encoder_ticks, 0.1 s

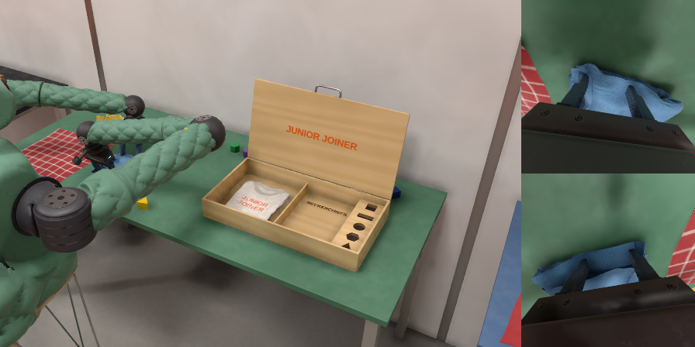R joints 90 7 -103 108 71 -78 103, 606 229 22, 24 5 -97, -4 100 4, 72. L joints 87 46 -98 101 96 -90 -123, 740 230 25, -25 3 -97, 4 -100 -5, 67. Torso joints 601. Base. Camera -528 -1178 1172, 70 44 -56, 53 -85 0
3069,2122,876,3276,2853,1159,3218,72,3037,2570,931,3195,3140,1026,652,67,601,0,0,2048

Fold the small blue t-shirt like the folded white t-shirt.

3068,2123,876,3276,2852,1160,3218,77,3035,2570,930,3195,3139,1027,651,75,601,0,0,2048
